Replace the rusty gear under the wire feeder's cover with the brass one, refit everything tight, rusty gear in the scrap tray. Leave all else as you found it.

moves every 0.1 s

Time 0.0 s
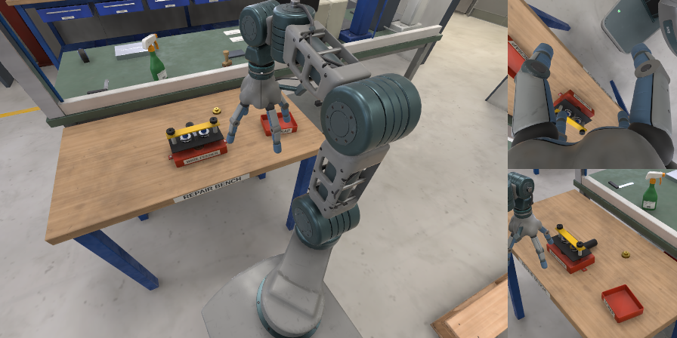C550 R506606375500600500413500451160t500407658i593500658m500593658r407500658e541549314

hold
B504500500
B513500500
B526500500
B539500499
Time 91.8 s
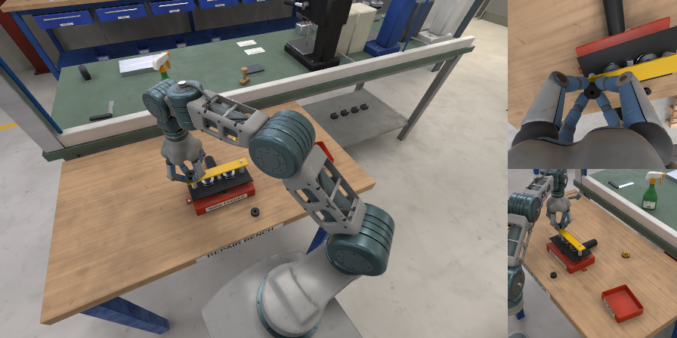C550 R452638359500600500579500439023t500480657i520500657m500521657r479500657e515572323

R499500500500496500500t500504499i494500498m500494498r505500498e496525497
R500500500500496500500t500499500i501500500m500501500r499500500
R500500499500504500500t500497500i503500500m500503500r497500500
R500500500500518500500t500493499i507500499m500506499r494500499
R500500500500536500500t500491499i509500499m500509499r491500500e501494499
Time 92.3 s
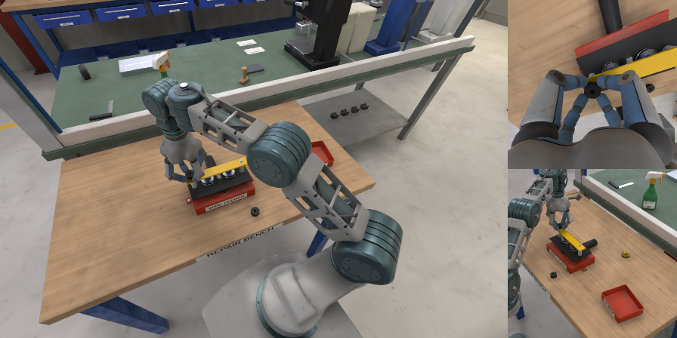C550 R452637359500600500574500433030t500476657i524500657m500525657r475500657e514578322

R500500500500549500500t500492500m500507500r493500501e503483502
R500500500500555500500t500496501r496500501e504476504
R500501501500556500500i501500501
R500500500500555500500
R500499500500555500500
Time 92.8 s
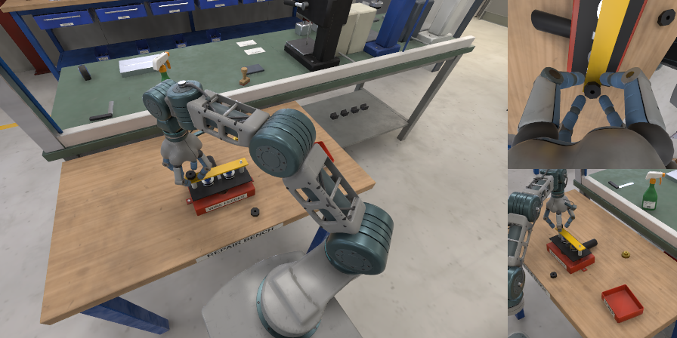C550 R452638359500600500477500403044t500468658i531500658m500531657r469500657e515572323

R500499500500555500500
R500500500500555500500
R500500500500555500500
R500500500500555500500
R500500500500555500500
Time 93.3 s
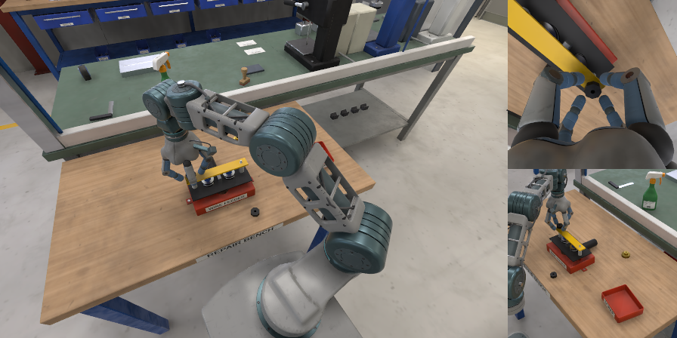C550 R452638359500600500409500459044t500468658i531500658m500531657r469500657e515571323

R500500500500555500500
R500500500500555500500
R500500500499555500500
R500500500499555500500
R501500501500555500500e500503500
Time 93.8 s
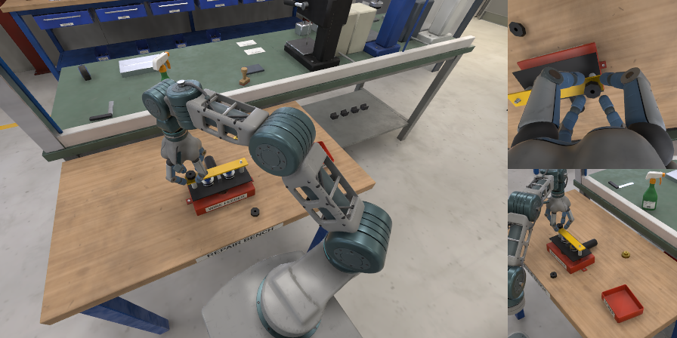C550 R452638359500600500423500564044t500468658i531500658m500531657r469500657e515571323

R500500500500555500500
R500500499500555500500
R500500500500555500500
R500500501500555500500
R500500500500556500500
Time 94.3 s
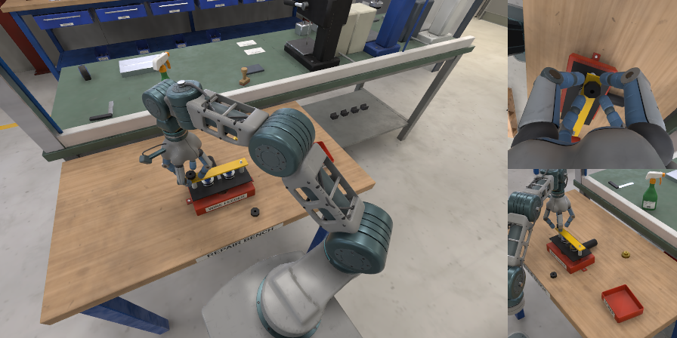C550 R452638359500600500503500600044t500468658i531500658m500531657r469500657e515572324

R500500500500556500500
R500500500501555500500
R500500500501555500500t500506500i494500500m500496500r505500500e500502497
R500500500500555500500
R500500500500549500500t500506500i494500500m500496500r505500500e501497501
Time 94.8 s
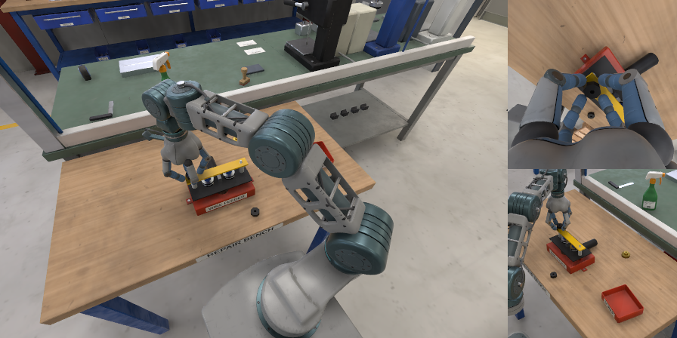C550 R452638359500600500587500549038t500472658i527500658m500529657r472500657e514572323

R500500500500533500500t500506500i494500500m500496500r505500500
R500500500500516500500t500506500i494500500m500496500r505500500
Rt500506500i494500500m500496500r505500500
R501499500500501500500t500501499i499500499m500496500r505500500
Rt500500499m500498500r500500499
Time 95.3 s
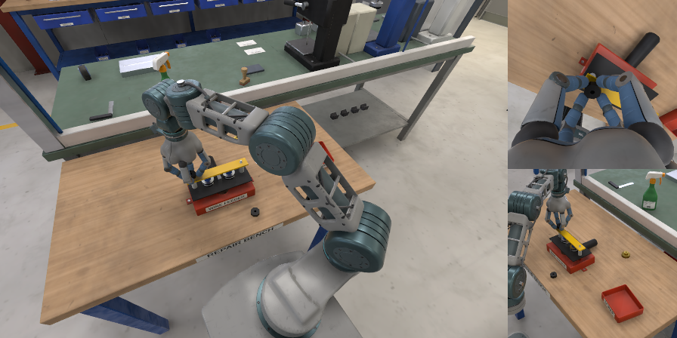C550 R452638359500600500598500519028t500477658i523500659m500525658r476500658e515571323

R500500500t500511495i484500492m500487494r514500493
R500500500500498500500t500521489i469500483m500474485r528500484
R500500500500491500500t500525487i464500478m500468480r534500479
R500500500500480501500
R500500500500464500500t500524487i465500478m500468480r533500479
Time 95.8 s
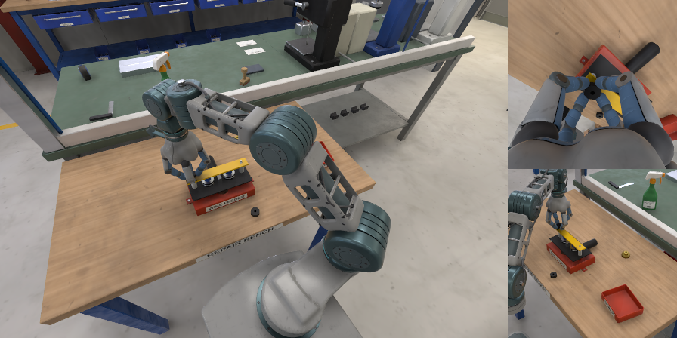C550 R452638359500600500592500540023t500480657i521500657m500522656r478500657e515570324

R501500500500451500500t500526484i461500473m500464476r537500474e500500500
R501500500500446500500t500529482i458500469m500461472r541500470
R501499500500445500500t500531480i456500466m500459469r543500467
R500499501500444500500r543500468
R500500500500444500500e499499501
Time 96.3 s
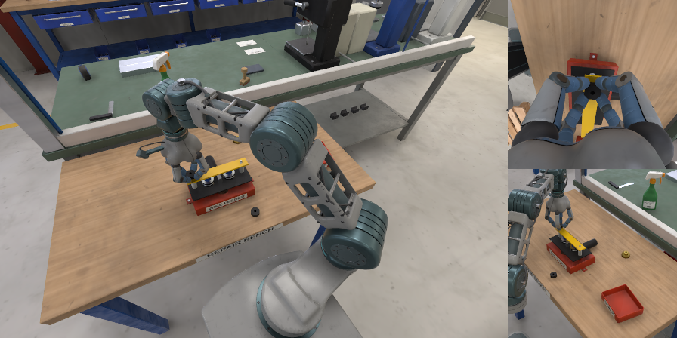C550 R452638359500600500516500599023t500480657i520500657m500522656r479500657e515569324

R501500500500445500500t500530481
R500500500500445500500
R500500501500445500500
R500500500500445500500e500500500
R500499501500445500500
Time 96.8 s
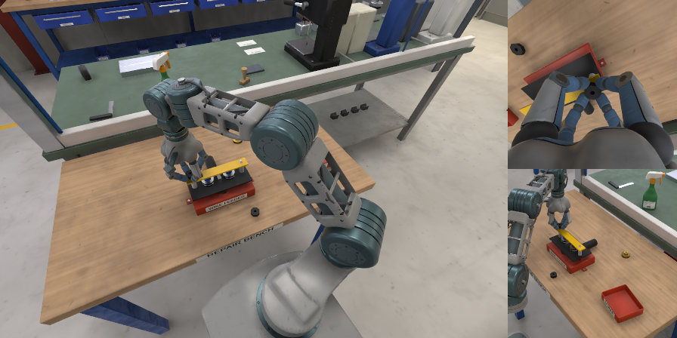C550 R452638359500600500432500573023t500480657i520500657m500522656r479500657e515568324

R500499501500445500500
R500500500500445500500
R500500500501445500500
R500500500501445500500e498500499
R499500500500445500500
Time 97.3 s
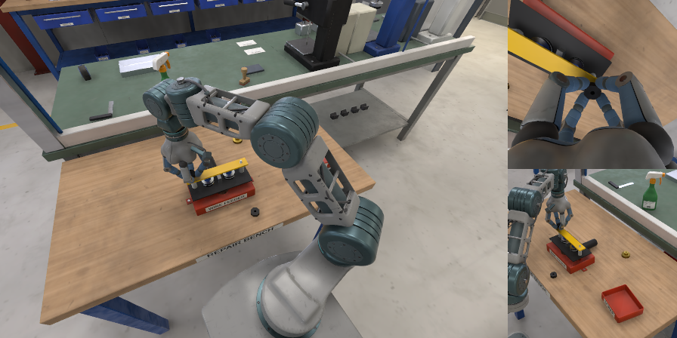C550 R452638359500600500404500471023t500480657i520500657m500522656r479500657e515567324

R500500500500445500500
R500500500500444500500
R500499500500444500500e500500500
R500500500501445500500
R500500500501445500500
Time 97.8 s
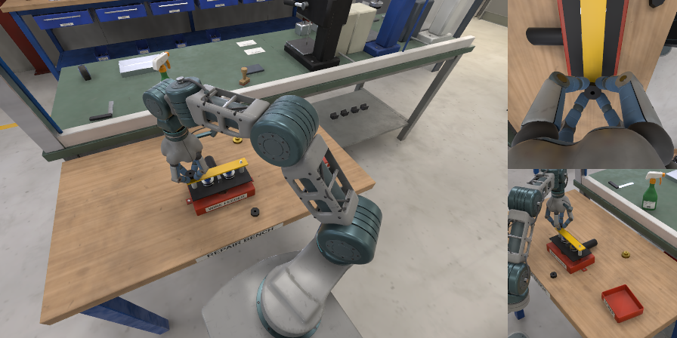C550 R452638359500600500475500403023t500480657i520500657m500522656r479500657e515566325

R499500499500445500500
R500500500500445500500e500500500
R500500500500445500500
R500499500500445500500
R500500500500451500500e501501499
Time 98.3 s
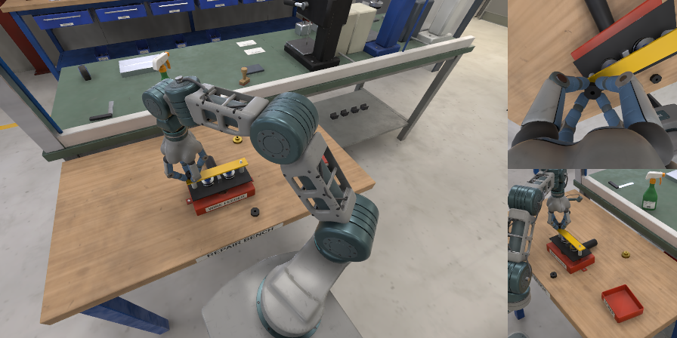C550 R452638359500600500568500427023t500480657i520500657m500522656r479500657e515565325

R500500500500472500500e501508497
R501499499500491500500e499515496
R500500500i456499467r542499468e499516496
Rt500524486i463499475m501466477r536499476e499516496
R500500500500500500500t500519491i471499483m501473485r528499484e498516496
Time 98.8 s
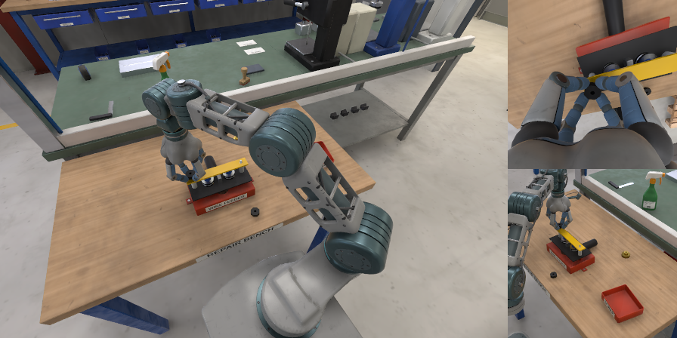C550 R452638359500600500579500439023t500480657i521500657m500522656r479500657e515571323

R499499500500497500500t500508496i487500494m500488494r512500494e496522496
R499500500500494500500t500499500i501500500m500501500r499500500
R500501500500501500500t500498500i503500500m500503500r497500500
R500500500500512500500t500496500i504500500m500504500r496500500
R500500500500529500500t500491500i509500500m500509500r492500500
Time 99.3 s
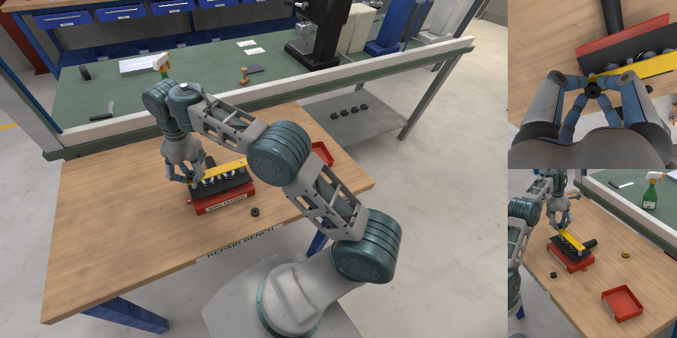C550 R452638359500600500577500436029t500477657i524500658m500525657r475500657e514577322

R500500500500545500500t500491499e502493501
R501500500500553500500t500494500i506500500m500504501r495500500e503483503
R501500500500555500500e503479504
R500500500500555500500
R500500500500555500500
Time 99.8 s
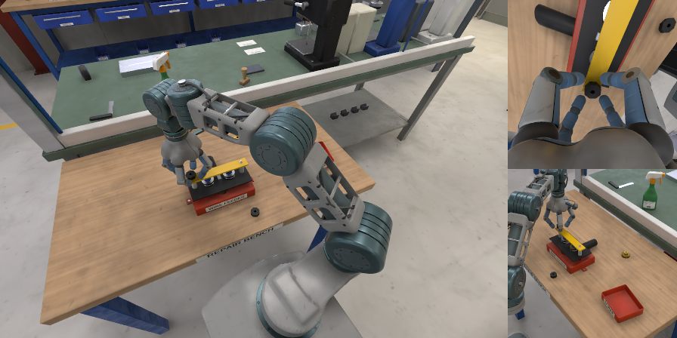C550 R452638359500600500485500401044t500468657i532500658m500531658r469500657e515571323

R500500500500555500500
R500499500500555500500e500503499
R500500500500555500500
R500500500500555500500
R500500500500555500500
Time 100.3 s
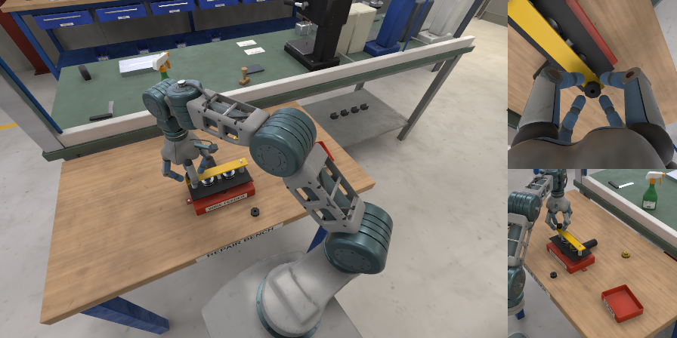C550 R452638359500600500408500461044t500468657i532500658m500531658r469500657e515571323

R500500500500555500500
R500500500500555500500
R500500500499555500500
R500500500499555500500
R500500500500555500500
